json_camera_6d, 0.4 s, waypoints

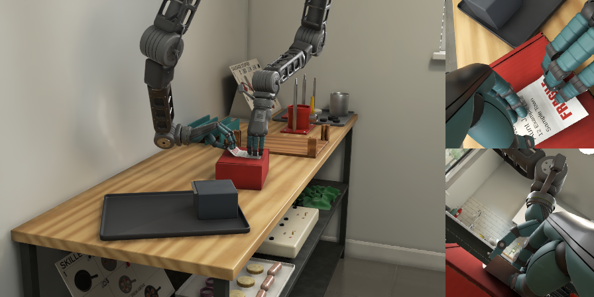R 30 -9 1934, 79 61 0, 60 -77 -23, 0, tips 16 39 123, 21 52 125, 4 51 124, -12 48 122. L 99 -1 1933, -3 80 60, 18 -59 79, 25, tips 15 -26 124, 21 -66 125, 4 -67 125, -13 -68 122. Base. Camera 589, 1 -97 -25
{"right": {"position": [0.030, -0.009, 1.934], "rotation": [0.141, -0.182, 0.973, 0.597, -0.768, -0.230], "gripper": 0.000, "thumb": [0.016, 0.039, 0.123], "index": [0.021, 0.052, 0.125], "middle": [0.004, 0.051, 0.124], "ring": [-0.012, 0.048, 0.122]}, "left": {"position": [0.099, -0.001, 1.933], "rotation": [-0.983, -0.136, 0.124, 0.181, -0.588, 0.788], "gripper": 0.025, "thumb": [0.015, -0.026, 0.124], "index": [0.021, -0.066, 0.125], "middle": [0.004, -0.067, 0.125], "ring": [-0.013, -0.068, 0.122]}, "base": [0.000, 0.000, 0.000]}

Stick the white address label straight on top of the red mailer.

{"right": {"position": [0.033, -0.008, 1.933], "rotation": [0.140, -0.182, 0.973, 0.597, -0.768, -0.229], "gripper": 0.000, "thumb": [0.014, 0.041, 0.123], "index": [0.021, 0.050, 0.124], "middle": [0.004, 0.050, 0.124], "ring": [-0.012, 0.048, 0.122]}, "left": {"position": [0.080, 0.005, 1.939], "rotation": [-0.984, -0.130, 0.125, 0.178, -0.584, 0.792], "gripper": 0.027, "thumb": [0.015, -0.026, 0.124], "index": [0.021, -0.068, 0.125], "middle": [0.004, -0.069, 0.126], "ring": [-0.013, -0.068, 0.122]}, "base": [0.000, 0.000, 0.000]}
